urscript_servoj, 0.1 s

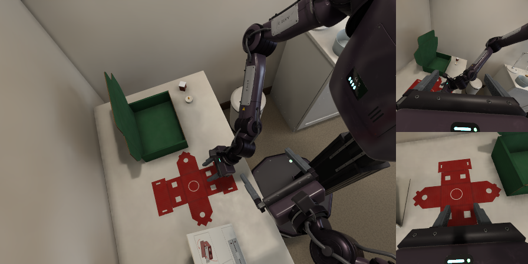R joints 34 30 -92 86 11 -53 -102, 483 -56 77, 64 5 -76, 9 -100 0, 55. L joints -9 53 9 140 -61 13 -115, 350 73 456, 20 -90 -38, -95 -27 14, 110. Torso joints 936. Base. Camera 494 212 994, -1 -44 -90, -98 19 -9
servoj([0.5979, 0.5186, -1.5997, 1.5054, 0.2002, -0.9265, -1.7809]) # right
rq_move(127) # right
servoj([-0.1599, 0.9185, 0.1587, 2.4519, -1.0639, 0.2284, -2.0012]) # left
rq_move(0) # left
set_torso([0.936])
set_base([0.000, 0.000, 0.0000])

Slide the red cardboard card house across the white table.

servoj([0.5882, 0.4347, -1.6216, 1.3826, 0.2105, -0.8768, -1.7760]) # right
servoj([-0.1608, 0.9179, 0.1588, 2.4522, -1.0635, 0.2284, -2.0018]) # left
set_base([0.000, 0.000, 0.0003])
